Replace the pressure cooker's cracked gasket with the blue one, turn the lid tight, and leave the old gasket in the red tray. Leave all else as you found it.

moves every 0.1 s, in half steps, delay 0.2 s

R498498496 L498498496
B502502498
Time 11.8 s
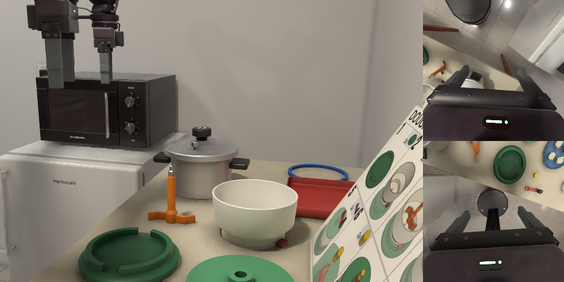C515 R439522420500600500517500402110e425428349 L435529511500600500482500598110e366440535

B507508494
R500500500 B514515488
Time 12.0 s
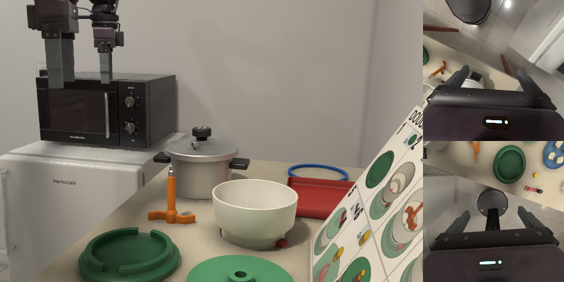C515 R439522420500600500517500401110e425428349 L435529511500600500483500598110e367440536

B521522483
L505504508 B527529478
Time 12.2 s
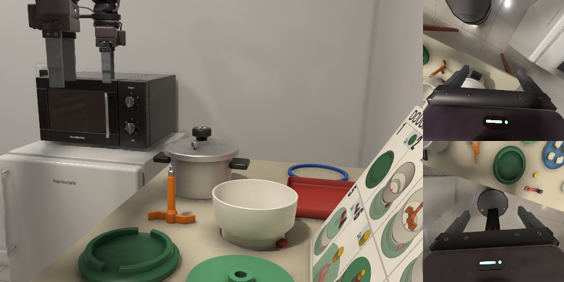C515 R441522421500600500515500401110e426428351 L438528512500600500484500599110e371440539

B533535473
B538539469
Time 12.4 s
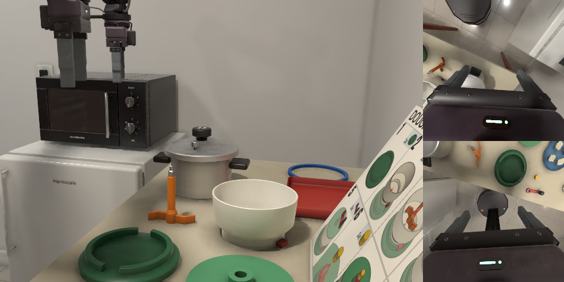C515 R446522425500600500512500401110e429428356 L447529516500600500488500599110e381440545

B541543466
B544545463
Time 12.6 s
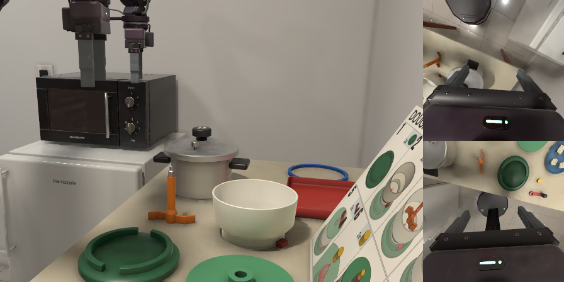C515 R456522433500600500506500400110e433428362 L462529524500600500494500600110e393440553

B546547462
B546547462
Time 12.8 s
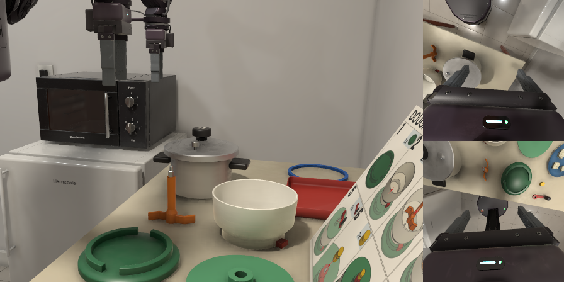C515 R462522437500600500502500400110e437428369 L472529527500600500498500600110e409440562

B546547462
B544545464
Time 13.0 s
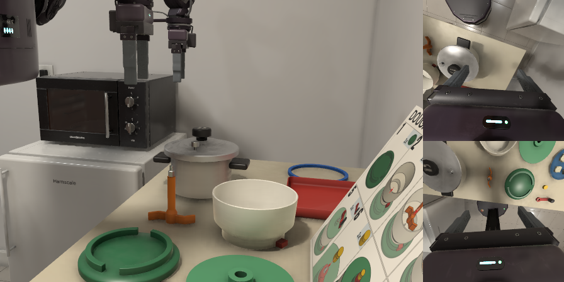C515 R474522443500600500494500400110e443428376 L491529533500600500506500600110e425440570

B541542466
B537538469
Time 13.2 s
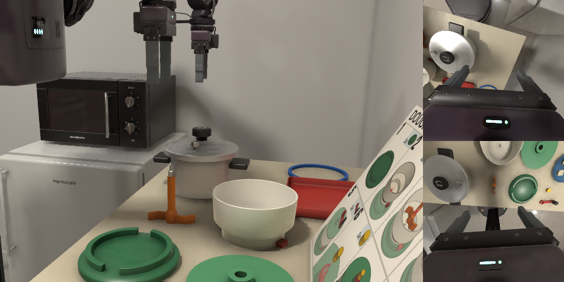C515 R481522447500600500490500400110e448428382 L502529536500600500510500600110e442440577

B532534473
B526528478
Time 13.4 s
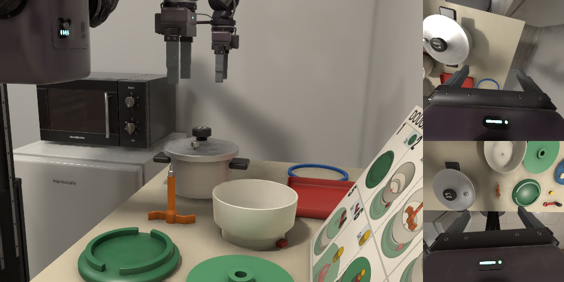C515 R489522450500600500485499401110e453428387 L514529538500600500515500599110e457440582

B520522483
B514515489
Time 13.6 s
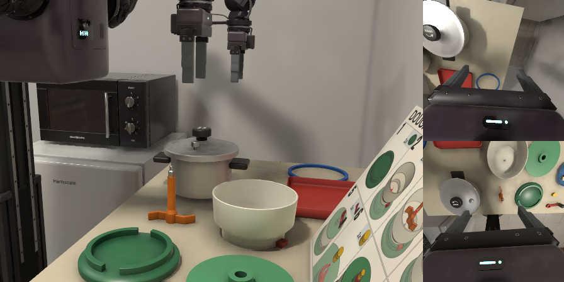C515 R496522453500600500482500402110e456428390 L523529539500600500518500598110e468440586

B507507494
hold
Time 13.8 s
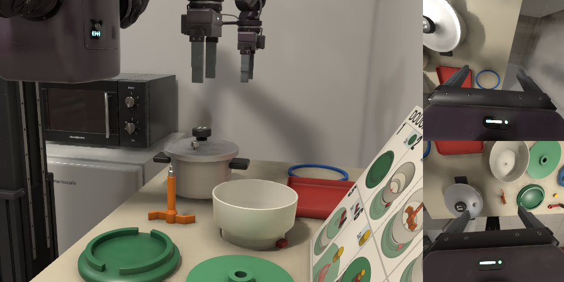C515 R499522454500600500480499402110e459428392 L529529540500600500520500598110e473440588

hold
hold
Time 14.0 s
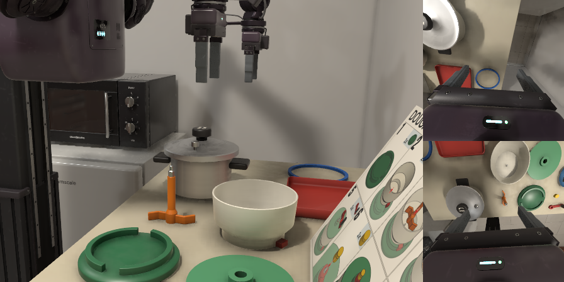C515 R499522454500600500479500402110e459428392 L529529540500600500520500598110e474440588

hold
hold
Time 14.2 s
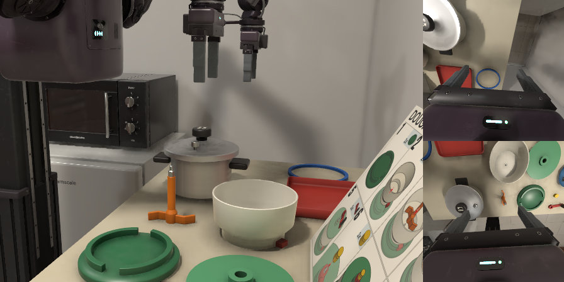C515 R498522453500600500479500402110e459428392 L528528539500600500521500598110e474440588

hold
hold
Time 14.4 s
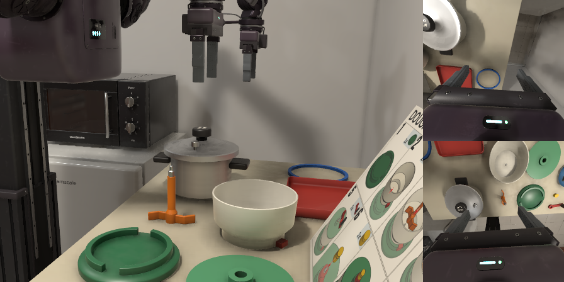C515 R499522454500600500479500402110e459428393 L529529540500600500520500598110e474440588

hold
hold
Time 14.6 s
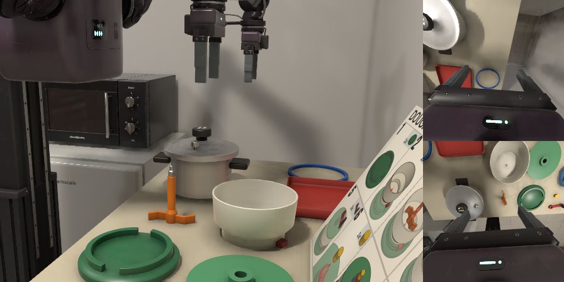C515 R499522454499600500479499402110e459428393 L529529540500600500520500598110e474440588

hold
R498500499 L499498502
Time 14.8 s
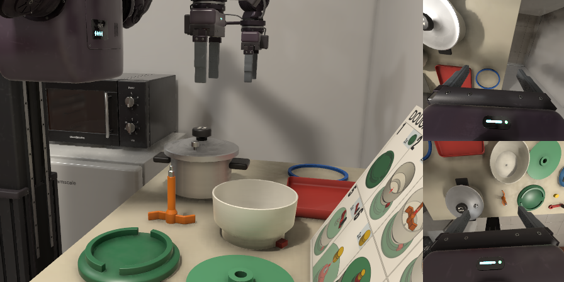C515 R499522454500600500479500402110e459428393 L529529540500600500520500598110e474440588

L498498506
L498496511497502501500
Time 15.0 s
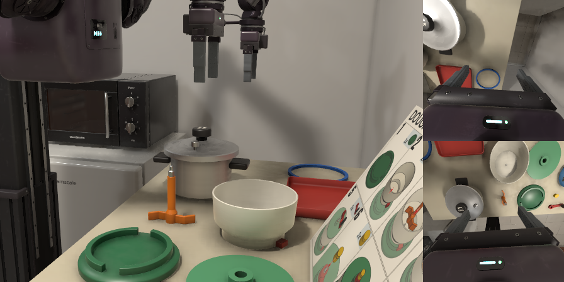C515 R499522454500600500479500402110e459428393 L529529540500600500521500598110e474440588

L496494514496504500500
L495494516497504498500e487500509
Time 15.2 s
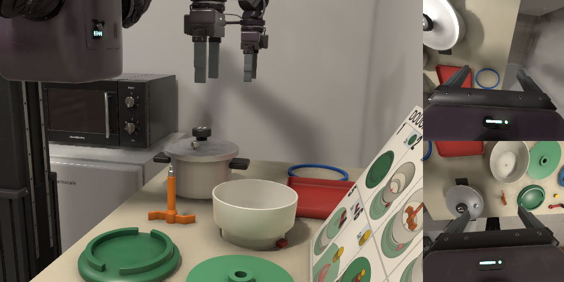C515 R499522454500600500479500402110e459428393 L529529541500600499521501598110e473440589

L494494517496504500500e485498509
L494494520494506498500e482504512
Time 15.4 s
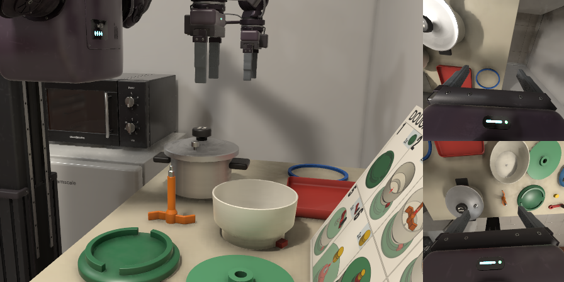C515 R499522454500600500479500402110e459428393 L529528543500600497523503597110e471441590

L495496523494508498500e479510517
L492496523491508499500e478512519
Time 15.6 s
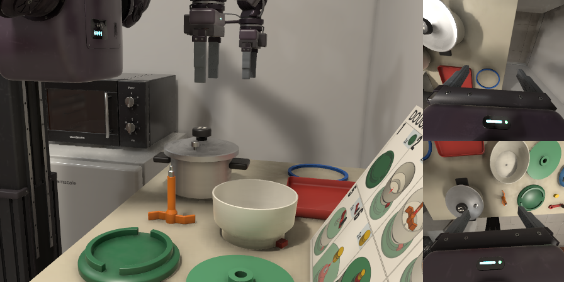C515 R499522454500600500479500402110e459428393 L528528546501600494526506596110e469442592

L490498522488510500500e478516519
L487498520488512500500e475518520
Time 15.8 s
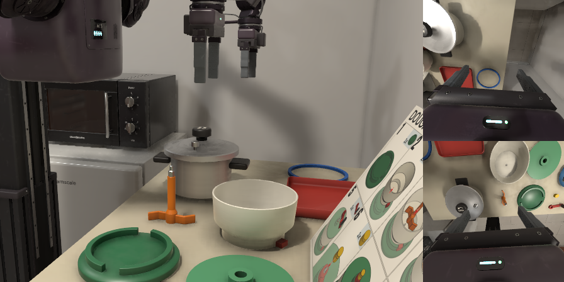C515 R499522454500600500479500402110e459428393 L528527548501600491528508596110e466443595

L486500517487514499500e474522521
L485504512483518496500e476528523
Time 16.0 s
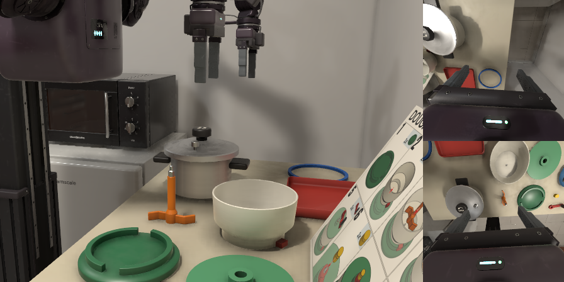C515 R499522454500600500479500402110e459428393 L527528551500599486533513594110e463446598

L484506506483520496500e478532524
L486508500482520495500e481538521
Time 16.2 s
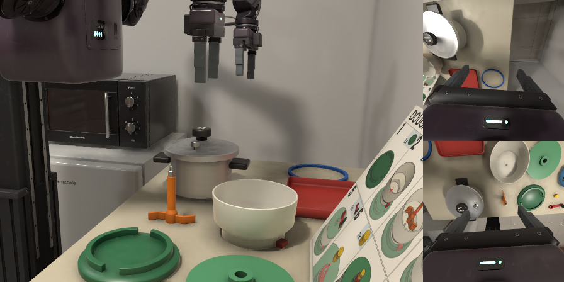C515 R499522454500600500479500402110e459428393 L525528552500598478541520589110e459449601

L485512493480522494500e483540520
L485514486478526493500e486544517
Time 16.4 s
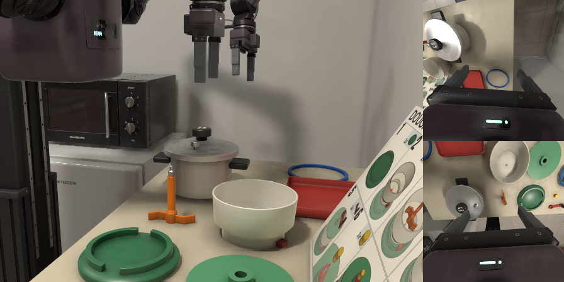C515 R499522454500600500479500402110e459428393 L524529552500596473546524585110e457454603

L487514480478528490500e490546515
L488514471476530489500e496552514
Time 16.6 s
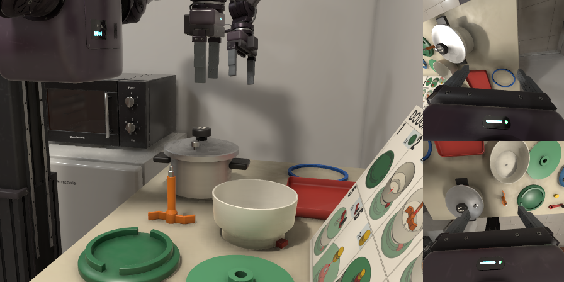C515 R499522454500600500479500402110e459428393 L523531551500594465555530578110e455459605

L491514463476532489500e504554512
L493514455477532488500e512558508
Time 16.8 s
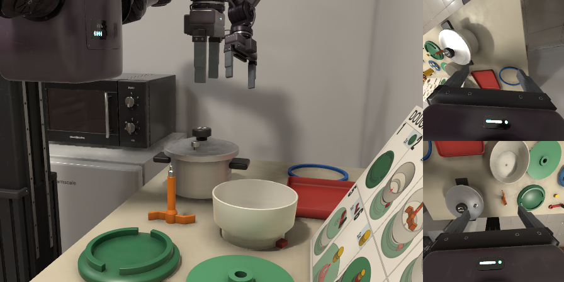C515 R499522454500600500479500402110e459428393 L522533547498589454568535565110e453464607

L495512449478534486500e518558505
L496510443478536483500e526558500
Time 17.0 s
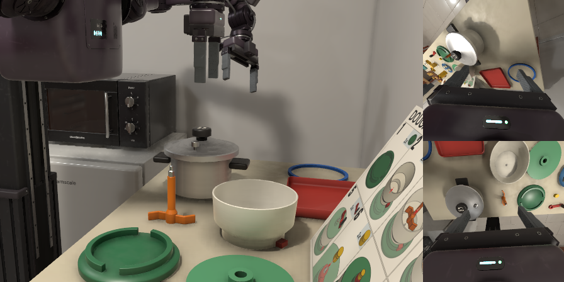C515 R499522454500600500479500402110e459428393 L522534543497586448575536556110e454470608

L497510438479536481500e530558493
Re504500505 L496506433481538481500e538552489
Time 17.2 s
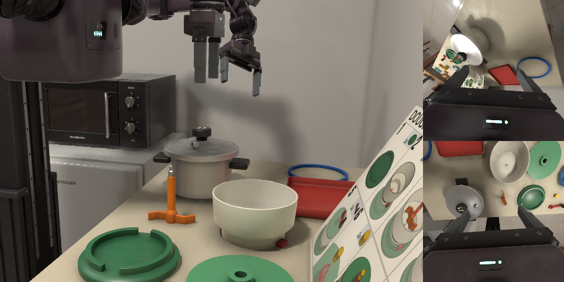C515 R499522454500600500479500402110e459428393 L522536537494581442584536541110e457476608

L493504429483540482500e546546484
L496498426484544477500e555536481
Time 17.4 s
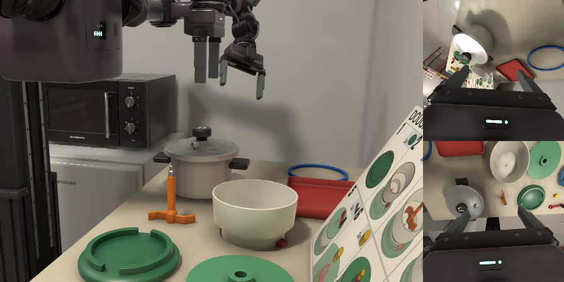C515 R499522454500600500479500402110e459428393 L522537530491577437591532526110e460481607

L493500426485544479500e556526476
L492496428488544478500e556518472
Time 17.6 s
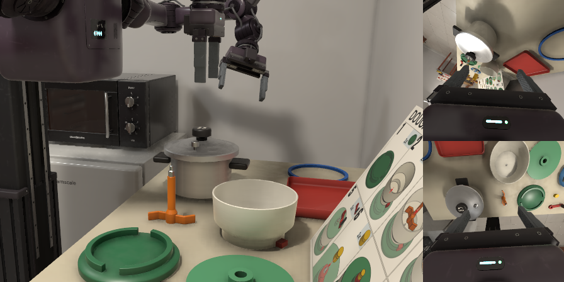C515 R499522454500600500479500402110e459428393 L522537522486574434596525508110e466485605

L490494431490546475500e557506470
L488494437493546474500e558494469
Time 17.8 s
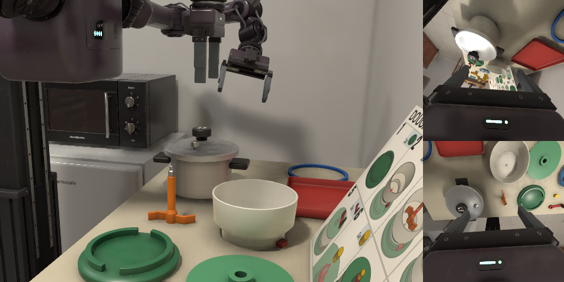C515 R499522454500600500479500402110e459428393 L521537514481572433598517490110e472487602

L488494445495546475500e561490465
L488494449497546475500e557482463
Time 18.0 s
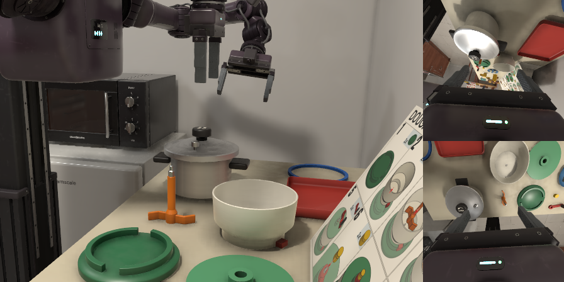C515 R499522454500600500479500402110e459428393 L521536507476572435596507472110e478486599

L489496457500544474500e552472464
L491496466502544475500e548466462
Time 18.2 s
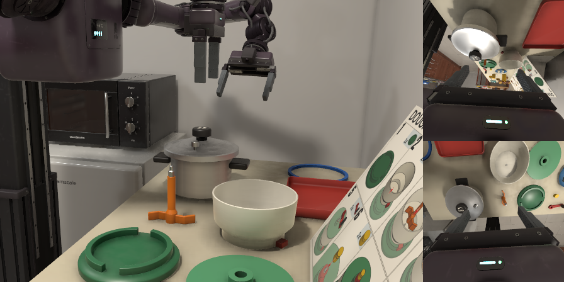C515 R499522454500600500479500402110e459428393 L520536502472574439589497455110e484484595

L494496472504542476500e544460462
L498496482506540475500e538456460
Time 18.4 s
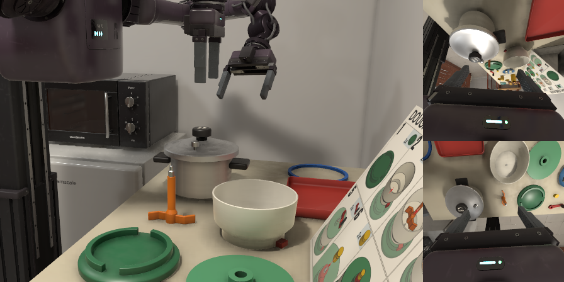C515 R499522454500600500479500402110e459428393 L519536498469577445579489440110e489481591

L501496491509540475500e533452460
L504498498511538476500e527446462
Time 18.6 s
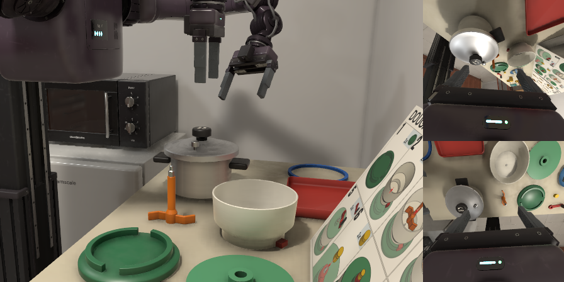C515 R499522454500600500479500402110e460427393 L519535496468581452568484428110e493476587

L509496504511534479500e520444465
L512492510513530480500e516446465
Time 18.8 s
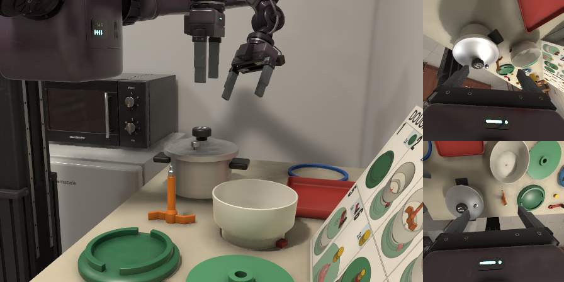C515 R499522454500600500479500402110e459428393 L520536496469586460554481418110e495470583

L515492514515528481500e511444464
L517492518515526481500e506442466
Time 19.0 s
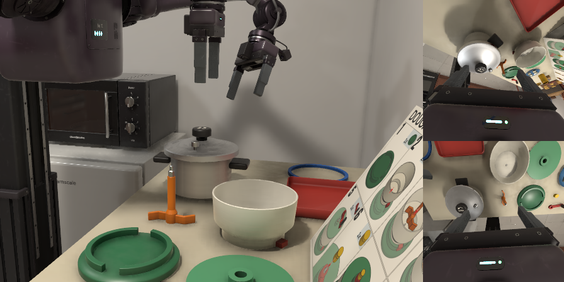C515 R499522454500600500479500402110e459428393 L522535497472591470540482410110e497464580

L519488522514524483500e501450472
L520486525513522484500e498454473
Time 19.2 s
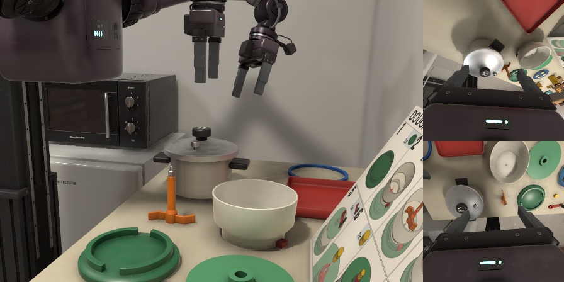C515 R499522454500600500479500402110e459428393 L524534499475594475532484407110e497457577

L519486526514518485500e496456473
L519484526513516487500e495460475
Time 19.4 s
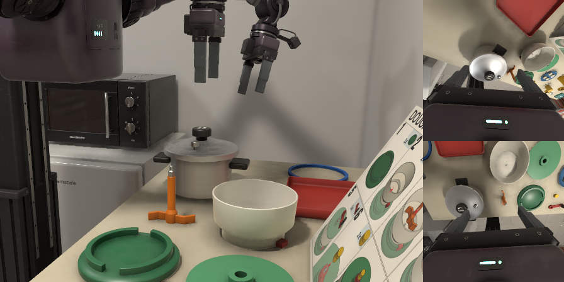C515 R499522454500600500479500402110e459428393 L526533502479596482523487404110e497452574

L517484525512514489500e495464478
L516484523512512489500e494468480
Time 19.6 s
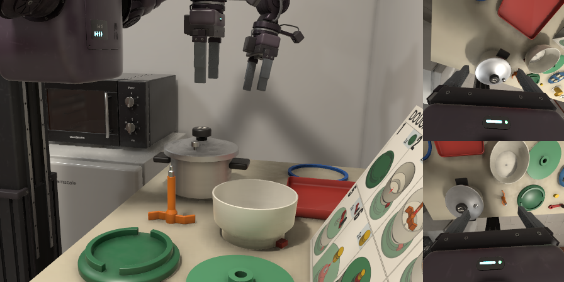C515 R499522454500600500479500402110e459428393 L529531506484598489515492401110e496448572

L513486520511510490500e493472481
L510486518509508494500e494476484
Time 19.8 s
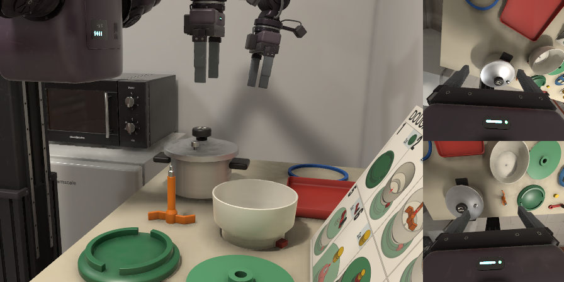C515 R499522454500600500479500402110e459428393 L531529508487599494510496401110e495444570

L507488514506506494500e496482488
L505492510505504496500e498488489
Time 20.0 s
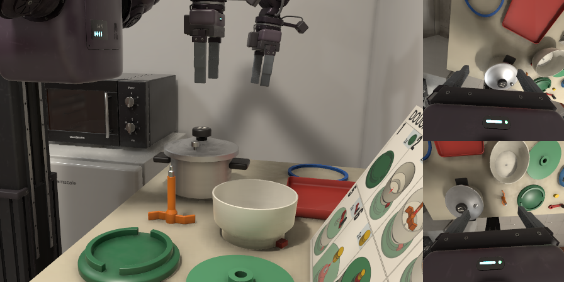C515 R499522454500600500479500402110e459428393 L532528510489599497508498400110e493441569

L503494507504502498500e501492491
Le502496494
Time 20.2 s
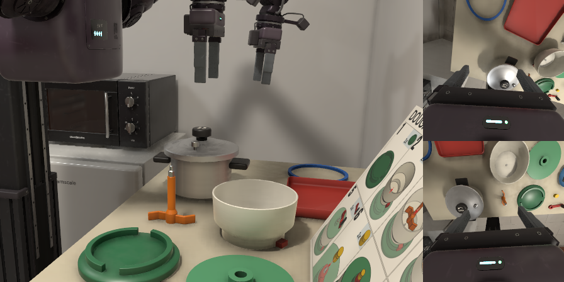C515 R499522454500600500479500402110e459428393 L533527511490600499506499400110e493440568

hold
hold
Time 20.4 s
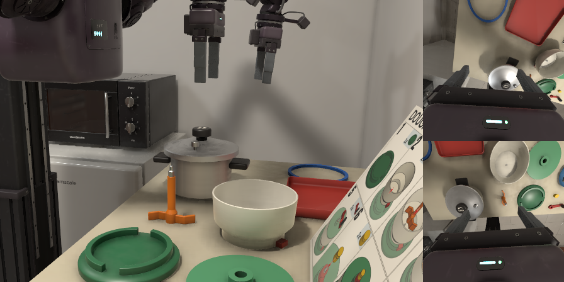C515 R499522454500600500479500402110e459428393 L534527512491600499506500400110e493439568

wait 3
L494496498
hold
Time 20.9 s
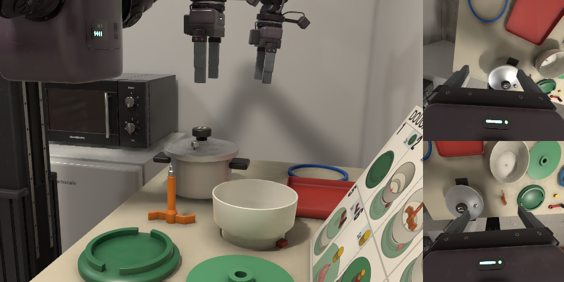C515 R499522454500600500479500402110e459428393 L534527512491600499506500400110e493439568

hold
hold
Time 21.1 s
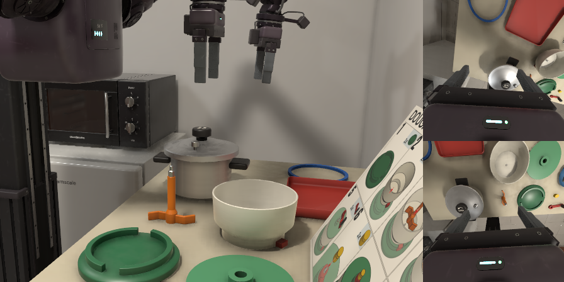C515 R499522454500600500479500402110e459428393 L533527512491600500506500400110e492439568

R496506517500528500460 L493510486499504502464
R496514536500558500460 L487522472498508506500
R497520553500580500460 L484532461500512512500
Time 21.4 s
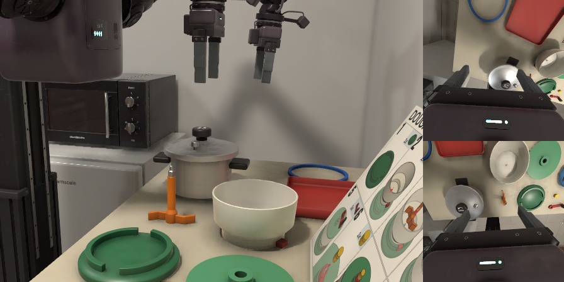C515 R499522455500600500471500404110e461428394 L533528510490600499505500400110e493440568

R496522564500596500500 L483538453501514517500
R494524568501604498462 L480542449501516520500
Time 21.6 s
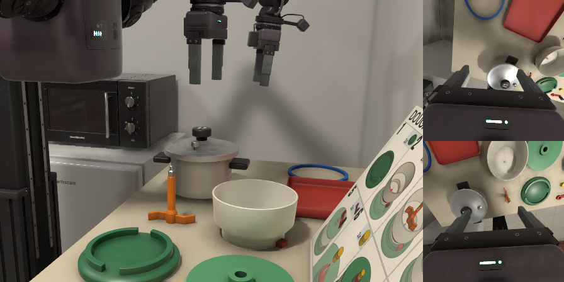C515 R499524459500600500451499413109e465431397 L532530508487599499502500400100e496441564

R494522568501606498500 L479542448501516520500
R492518568501606498500 L479540448502514523500
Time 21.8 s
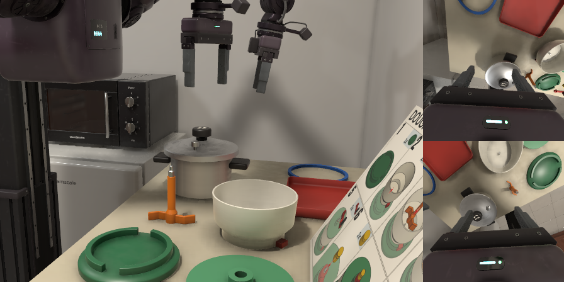C515 R498528469500600500416499446073e471434402 L530536501478598502494500400074e500443556

R489518569500606500500e535528556 L478540450503514525500
R487520568500606500500e525518561 L479544451503516528500
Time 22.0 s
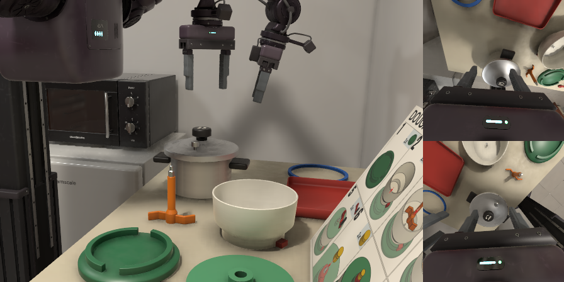C515 R498530476500600500401500483064e476438408 L528541495470595504488500401074e504446548

R489526565501600498500e520518561 L480552454505514529500
R492550545501572498500e524532544 L481572466503510521500
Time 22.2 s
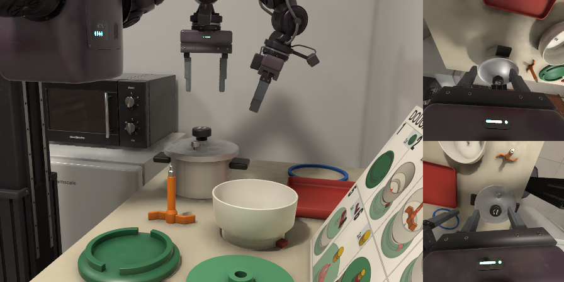C515 R497532482499600500401499514064e479440415 L526544491462592506484500401074e507449537

R494570525500540500500 L483588482502506511500
R495564511500518500500 L487580494
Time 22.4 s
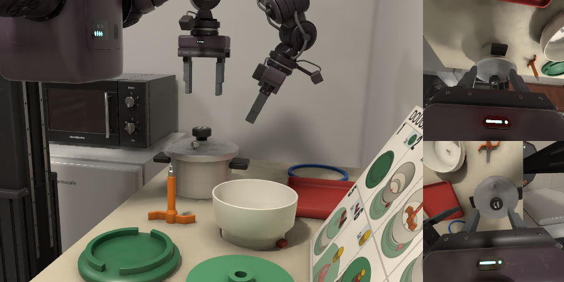C515 R496537490500600500414500551064e481443421 L524554486452587511478500402074e509456528

R496548502501506498500 L490558501500500500500
R496524500 L492528502
